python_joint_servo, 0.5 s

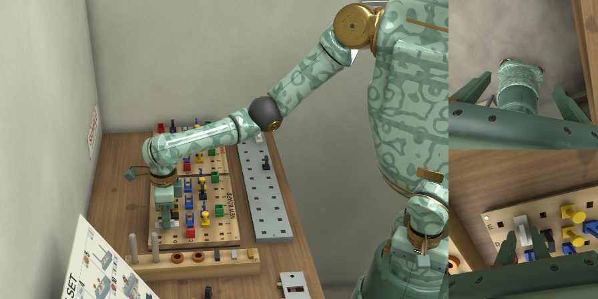R joints 22 34 17 58 59 -108 59, 393 -574 849, -1 0 -100, -81 -59 0, 27. L joints 15 -3 -36 102 66 -149 99, 346 42 899, 0 0 -100, 0 -100 0, 110. Torso joints 440. Base. Camera 1315 165 1774, -73 -45 -52, -52 85 0
right.servo_j([0.388, 0.590, 0.289, 1.015, 1.030, -1.892, 1.026])
right.gripper.move(0.027)
left.servo_j([0.256, -0.050, -0.624, 1.783, 1.151, -2.604, 1.722])
left.gripper.move(0.110)
torso.move(0.440)
base.move(0.000, 0.000, 0.000)

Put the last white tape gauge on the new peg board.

right.servo_j([0.257, 0.573, 0.447, 1.305, 1.181, -2.190, 1.279])
right.gripper.move(0.034)
left.servo_j([0.255, -0.050, -0.625, 1.785, 1.151, -2.605, 1.723])
